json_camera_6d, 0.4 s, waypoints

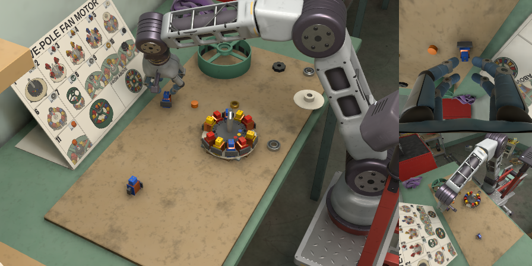R -91 -135 1471, 7 38 92, -99 -8 11, 23, tips 19 -19 147, 18 20 147, -18 20 147, -18 -19 147. Base. Camera 1005, -1 -72 -70
{"arm": {"position": [-0.091, -0.135, 1.471], "rotation": [-0.115, 0.923, -0.367, -0.991, -0.081, 0.106], "gripper": 0.023, "thumb": [0.019, -0.019, 0.147], "index": [0.018, 0.020, 0.147], "middle": [-0.018, 0.020, 0.147], "ring": [-0.018, -0.019, 0.147]}, "base": [0.000, 0.000, 0.000]}

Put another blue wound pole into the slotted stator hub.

{"arm": {"position": [-0.090, -0.125, 1.480], "rotation": [-0.114, 0.923, -0.368, -0.991, -0.081, 0.105], "gripper": 0.006, "thumb": [0.019, -0.010, 0.147], "index": [0.018, 0.011, 0.147], "middle": [-0.018, 0.012, 0.147], "ring": [-0.018, -0.011, 0.147]}, "base": [0.000, 0.000, 0.000]}
